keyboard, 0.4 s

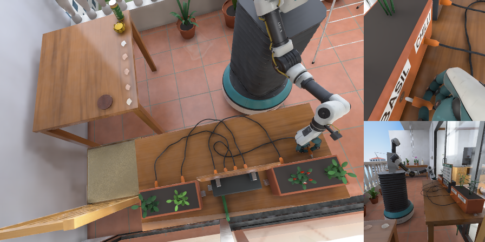R 419 982 166, 39 80 -46, -92 36 -16, 1, tips 17 36 106, 18 59 108, 7 45 63, -10 43 56, -22 41 51. Base. Camera 1020, -16 93 33, 99 17 0

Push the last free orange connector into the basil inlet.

> d2 r1 s6 i2 q1 x1
